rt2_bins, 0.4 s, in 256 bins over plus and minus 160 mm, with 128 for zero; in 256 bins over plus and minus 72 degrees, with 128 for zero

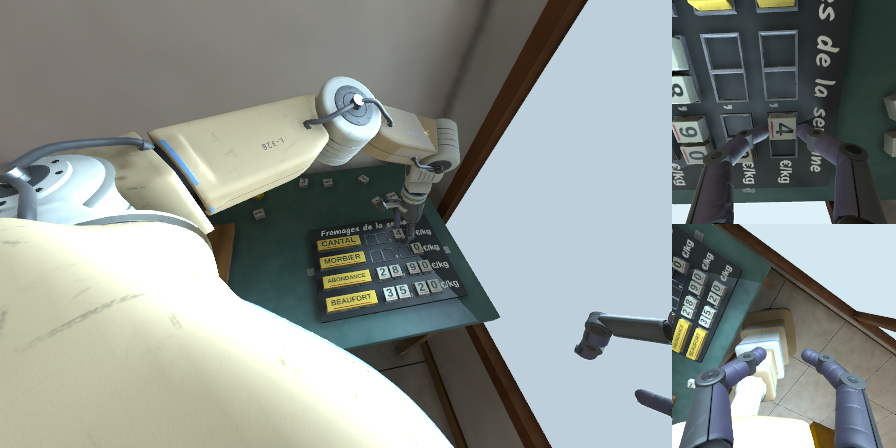R 294 -182 1134, 0 0 -100, -18 -98 0, 40, tips 0 -29 146, 0 28 147. L 493 153 893, 0 0 -100, 64 77 0, 31, tips 0 22 145, 0 -25 146. Base. Head 40 52. Camera 76 48 1433, 47 39 -79, 64 -77 0

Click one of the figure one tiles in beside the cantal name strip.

0 128 127 128 128 128 128 174 128 128 128 128 128 128 114 153 150 128 128 144 179 128 131 129 128 127 128 128 128 128 128 128
